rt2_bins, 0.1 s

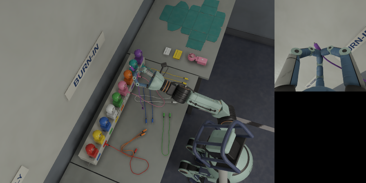R 550 78 754, 96 1 28, 28 -3 -96, 1, tips 0 -6 130, 8 4 132, -9 4 132. Base. Camera 211 709 1868, 22 -42 -88, -92 -40 -4

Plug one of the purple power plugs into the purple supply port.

0 128 128 130 129 127 128 255 128 128 128 128 128 128 128 128 128 128 128 128
